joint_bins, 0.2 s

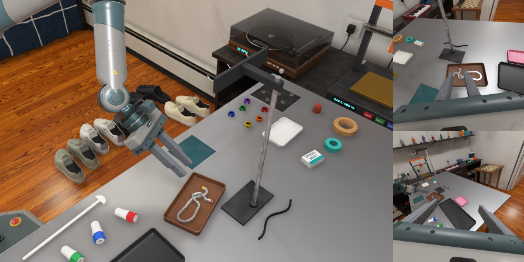R joints 43 24 -19 127 -127 84 27, 642 -74 270, 62 66 -43, 60 -75 -28, 128. L joints -51 136 17 117 30 -43 -60, 686 420 114, 69 18 -70, 24 -97 0, 32. Torso joints 660. Camera 1073 -97 838, -41 61 -68, 83 56 1

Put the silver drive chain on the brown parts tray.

128 128 128 128 128 128 128 255 129 128 128 129 129 128 128 63 128
